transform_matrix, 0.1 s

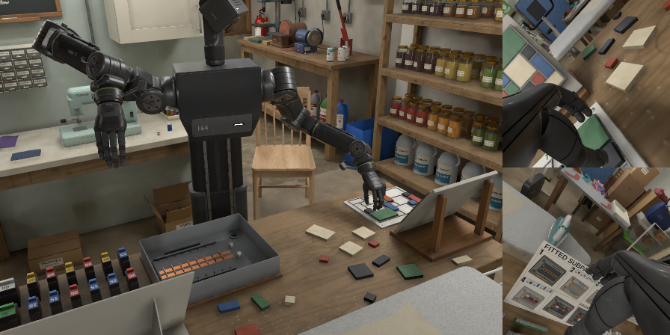R 490 -287 461, 0 0 -100, 100 0 0, 81, tips 13 -10 103, 18 89 104, 3 90 105, -11 90 102, -24 88 86. L 189 513 53, 11 2 -99, -99 -12 -11, 46, tips 13 -10 105, 20 -68 106, 6 -69 105, -8 -34 55, -18 -33 50. Base. Camera 1478 -191 837, -90 19 -41, 22 98 -3
right matrix: 0.000 1.000 -0.002 0.490 1.000 0.000 0.000 -0.287 0.000 -0.002 -1.000 0.461; gripper: 0.081; thumb: 0.013 -0.010 0.103; index: 0.018 0.089 0.104; middle: 0.003 0.090 0.105; ring: -0.011 0.090 0.102; little: -0.024 0.088 0.086
left matrix: 0.123 -0.986 0.109 0.189 -0.992 -0.122 0.017 0.513 -0.004 -0.110 -0.994 0.053; gripper: 0.046; thumb: 0.013 -0.010 0.105; index: 0.020 -0.068 0.106; middle: 0.006 -0.069 0.105; ring: -0.008 -0.034 0.055; little: -0.018 -0.033 0.050
base: 0.000 0.000 0.000

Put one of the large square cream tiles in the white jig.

right matrix: 0.000 1.000 -0.003 0.490 1.000 0.000 0.001 -0.287 0.001 -0.003 -1.000 0.461
left matrix: 0.149 -0.984 0.096 0.199 -0.989 -0.148 0.016 0.505 -0.002 -0.097 -0.995 0.067; gripper: 0.066; thumb: 0.013 0.001 0.105; index: 0.020 -0.079 0.106; middle: 0.006 -0.080 0.105
